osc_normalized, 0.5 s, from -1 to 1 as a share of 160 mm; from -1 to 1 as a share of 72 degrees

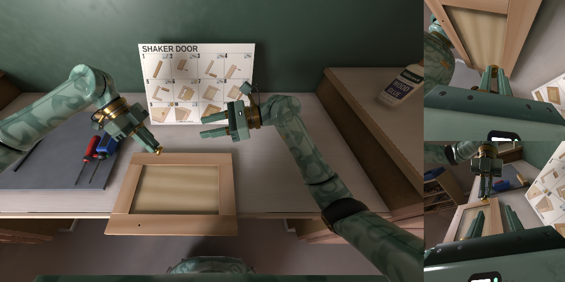R 491 20 928, 0 95 -30, 100 0 0, 46. L 457 178 881, -31 -52 -79, 95 -22 -23, 13. Base. Head 0 53. Camera 181 0 1270, 60 0 -80, 0 -100 0

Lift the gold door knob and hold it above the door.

[0.000, 0.000, 0.000, 0.000, 0.000, 0.000, 0.17, 0.160, -0.446, 0.150, -0.403, -0.088, 0.165, 1.00, 0.000, 0.000, 0.000, 0.000, 0.000]
